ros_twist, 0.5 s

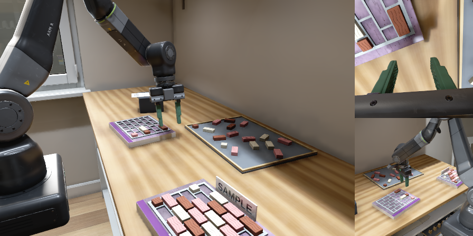R 520 66 72, 2 -16 -99, 98 -20 5, 51. Base. Camera 191 -702 370, 40 86 -32, 90 -43 -2

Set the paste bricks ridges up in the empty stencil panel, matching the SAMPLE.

twist: {linear: {x: 0.193, y: -0.128, z: 0.001}, angular: {x: 0.12, y: -0.13, z: -0.70}}
gripper: {position: 0.051}
cmd_vel: {linear: {x: 0.000, y: 0.000}, angular: {z: 0.000}}
